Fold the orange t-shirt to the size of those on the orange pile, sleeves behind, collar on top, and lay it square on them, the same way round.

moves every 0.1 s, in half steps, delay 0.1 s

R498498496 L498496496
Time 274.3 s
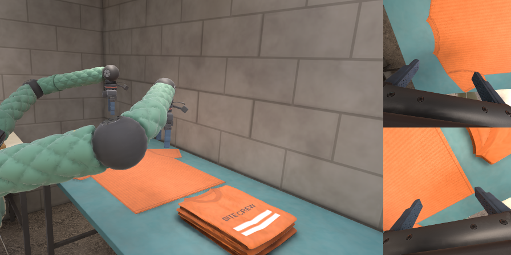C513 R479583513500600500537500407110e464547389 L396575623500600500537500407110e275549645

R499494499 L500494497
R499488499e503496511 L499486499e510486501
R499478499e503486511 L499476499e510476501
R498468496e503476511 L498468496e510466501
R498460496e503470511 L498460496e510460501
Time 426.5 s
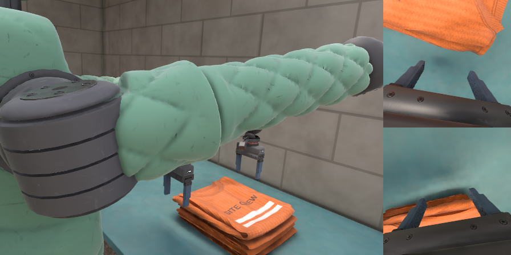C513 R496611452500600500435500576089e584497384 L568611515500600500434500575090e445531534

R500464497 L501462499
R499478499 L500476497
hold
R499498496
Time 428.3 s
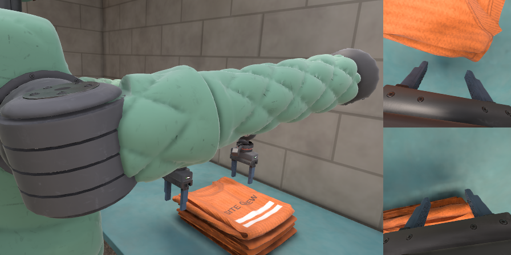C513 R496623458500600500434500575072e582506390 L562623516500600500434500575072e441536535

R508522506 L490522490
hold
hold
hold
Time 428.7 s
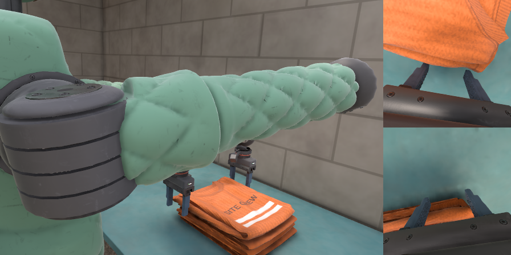C513 R497626459500600500434500575072e582508390 L561626516500600500434500575072e440538536

R503498500 L497496494
R508498503 L496498490
R511498506 L492498488
R508496506 L491496487
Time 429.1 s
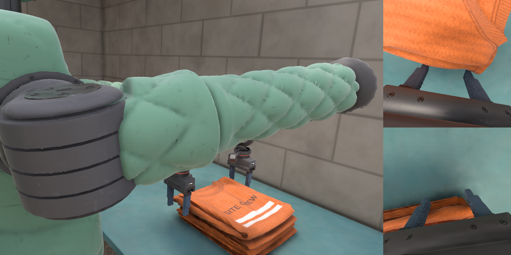C513 R499626460500600500434500575072e583509390 L561626515500600500434500575072e440538536

R507494504501500499500 L489494488501500499500
R508492506 L490490490
R508492506 L490490490
R510492505 L490490490
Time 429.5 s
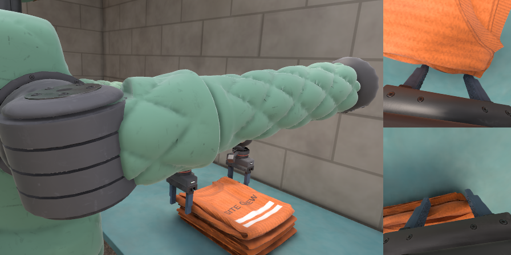C513 R501625462500600500434500575072e583508389 L558625512501600500434500575072e438537537

R510492505 L490494490
R508494506 L490494490
R510496507e500504503 L489494488
R508496506 L489494488
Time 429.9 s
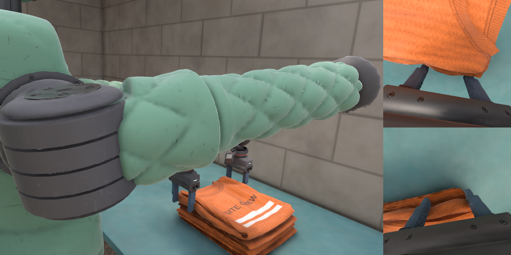C513 R503624464500600500434500575073e583507389 L556624511500600500434500575072e436536537

R508494506 L491496487
R510496505 L489498488
R511496506 L490496490
R510498505 L490496490
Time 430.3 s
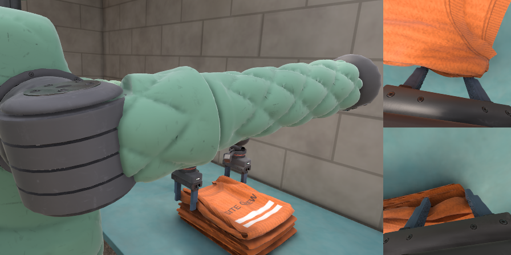C513 R505624466500600500434500575072e583507389 L554624509500600500434500575072e435536538

R504498502 L495496491
hold
hold
hold
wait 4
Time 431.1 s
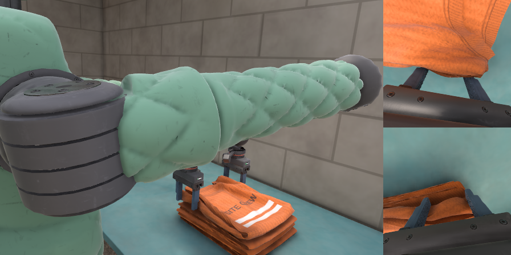C513 R506624466500600500434500575072e583507388 L554624508500600500434500575072e434536538

hold
R492496486500500500512 L511496503500500500513
R482496473500502500518 L525496512499500501518
R478496468 L532496517
R474496469 L532494519e536506486
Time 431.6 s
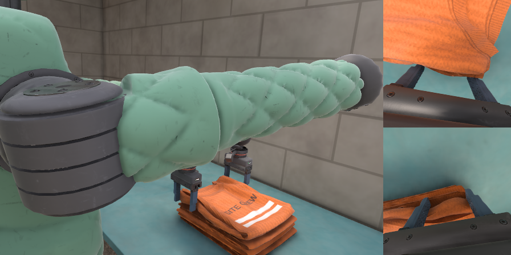C513 R503624462500600500435500576091e584507388 L558624511500600499434500575090e438537537

R473490471e497500503 L529488519e536500486
R471482472e497494503 L528480521
R477470478e499488499 L522468518
R482462484e500486494 L515462513
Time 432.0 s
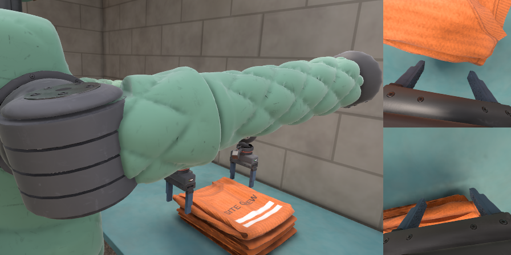C513 R497620457500600500435500576090e583504388 L564620516500600499434500575090e442535535

R489458488e502482490 L510456507
R490456490 L508456503
R493456493 L504456502
R497458494 L503458500
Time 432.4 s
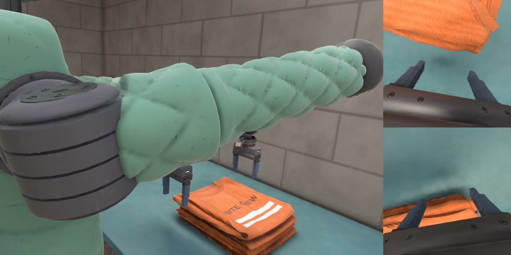C513 R495612456500600501435500576090e582498387 L566612517500600499434500575090e442531535

R499460496 L501458499
R499464499 L501462499
R497476497 L500476497
R499490496
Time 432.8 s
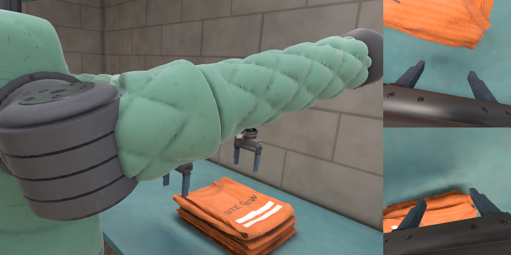C513 R495605456500600500435500576090e583495385 L566605518500600499434500575090e442529535

L500498497
hold
R502496496500500500503 L499494499500500500503
R515480483 L491478503
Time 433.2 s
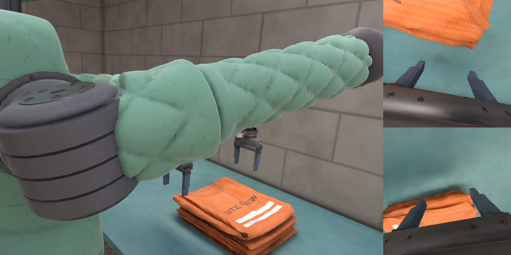C513 R495605455500600500435500576090e583494384 L566605518500600499434500575090e442528535

R528462468500498500503 L484460509503500500507
R538452459e526480437 L481450512e494480503
R541452459499500501504e525476433 L481450512500500500503e494480503
R545452458 L478450515
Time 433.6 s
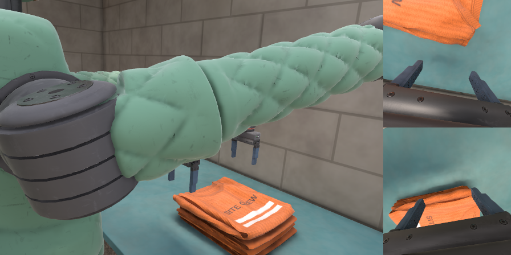C513 R502598449500600500434500575101e586490375 L563597520500600501434500575100e439525536

R548454458500500500503 L474454516500498500503
R551456458 L474454516
R555456454 L473454518
R557460449e523492410 L470458517
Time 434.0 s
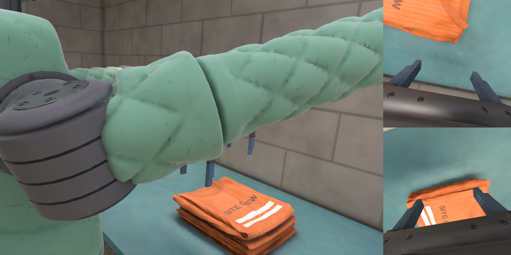C513 R513587440500600500434500575104e592484354 L557587525500600500434500575103e431520539

R563460447500500500503e520494404 L467458517500500500503
R565464444e519500400 L463462519
R568468444e516506397 L461466520
R571470447 L460470521
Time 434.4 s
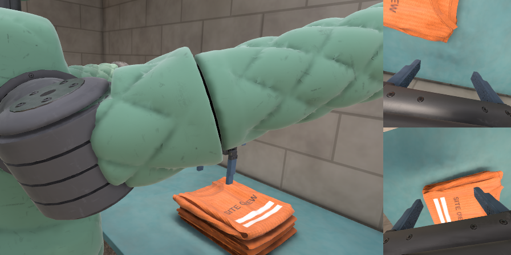C513 R526581430500600500434499575107e595482337 L551580528500600500434500575106e425517541

R570472448 L460472519501500501503
R569474451 L457472518e474492505
R571474450499500499503 L456474517500500500500e474492505
R568478453 L454476516e474496505
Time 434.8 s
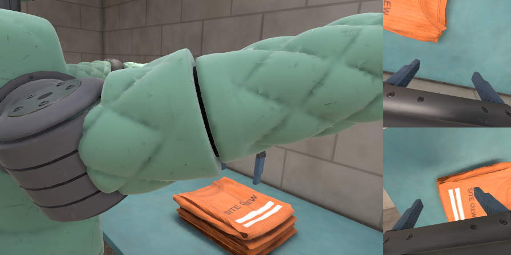C513 R543575418500600500434500575109e597484309 L541574533500600501434500575109e414514543

R568480455 L454480516
R566482457e495518433 L454482516
R564486460e495516439 L457486513
R563488462e495520445 L457488513
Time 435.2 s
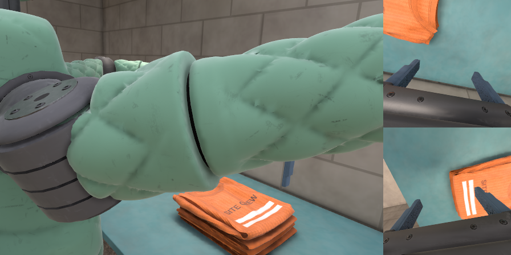C513 R556572410500600500434500575110e596487296 L533571536500600501434500575109e407513544

R562490464e495522450 L456490511
R558492465e494520456 L459492511
R553494466e496520463 L460494510
R532496478 L476496506
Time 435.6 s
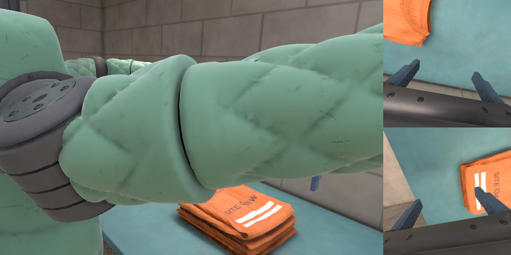C513 R570570401500600500434500575110e593492279 L523570539500600501434500575109e396513545

L490498501
hold
hold
R497498500
